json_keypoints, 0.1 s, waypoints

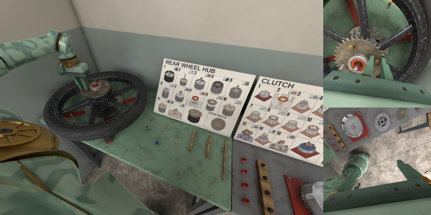R 314 -477 341, 1 1 -100, 1 -100 -1, 110. L 346 666 165, 0 0 -100, -48 88 1, 19. Base. Head 35 45. Camera 151 47 530, 58 41 -71, 57 -82 0
{"right": {"points": [312.4, -477.1, 461.1, 313.1, -411.5, 341.5, 313.9, -541.5, 340.8]}, "left": {"points": [346.4, 665.2, 285.5, 336.6, 682.9, 165.6, 355.2, 648.5, 165.4]}, "base": [0.0, 0.0, 0.000], "head": [0.610, 0.785]}

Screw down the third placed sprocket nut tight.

{"right": {"points": [312.8, -476.6, 461.2, 313.0, -411.7, 341.2, 312.9, -541.7, 341.3]}, "left": {"points": [346.6, 665.2, 286.1, 339.7, 677.7, 166.2, 352.5, 653.8, 166.0]}, "base": [0.0, -0.3, 0.000], "head": [0.607, 0.786]}
